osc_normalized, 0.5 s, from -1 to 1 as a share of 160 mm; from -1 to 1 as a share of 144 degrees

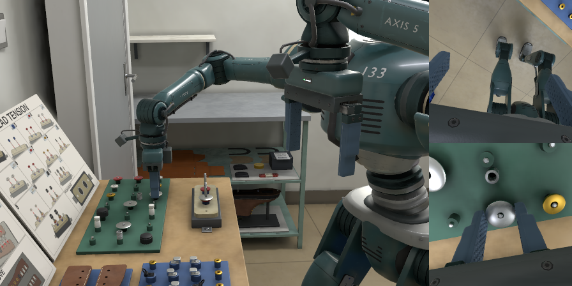R 407 -380 33, 0 0 -100, -40 -92 0, 33. L 359 211 300, 0 0 -100, 0 -100 0, 110. Base. Camera 772 729 518, -42 -86 -30, -90 44 -1

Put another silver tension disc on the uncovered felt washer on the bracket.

[-0.262, 0.203, 0.307, 0.000, 0.000, 0.000, 0.49, 0.000, 0.000, 0.000, 0.000, 0.000, 0.000, -1.00, 0.000, 0.000, 0.000]
